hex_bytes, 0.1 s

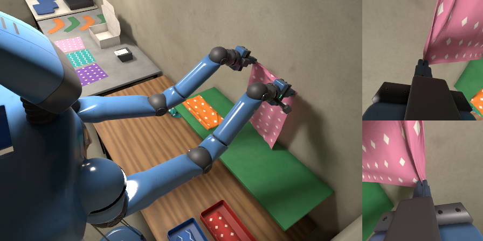R 460 656 810, 79 37 48, 32 -93 19, 3. L 337 630 1003, 79 38 49, -32 93 -20, 2. Base. Camera 1348, 1 72 70, 100 -2 0

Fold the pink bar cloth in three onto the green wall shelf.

800800800800800800F3A800800800800800800FF1800800800
